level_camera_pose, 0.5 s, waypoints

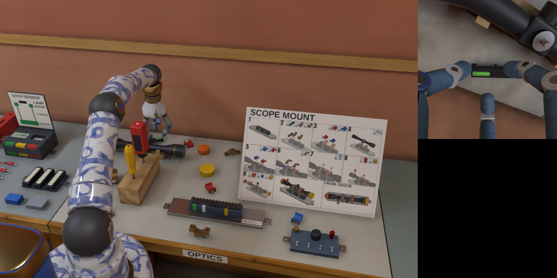R -224 851 1274, -3 100 9, -97 -5 24, 42, tips 0 -29 147, 25 14 147, -25 15 147. Base. Camera 915, -2 57 82, 100 3 0
R444713569497600509403495524042t500500500i500500500m500500500 B500500500

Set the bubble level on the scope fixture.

R441715572497599510403494524042
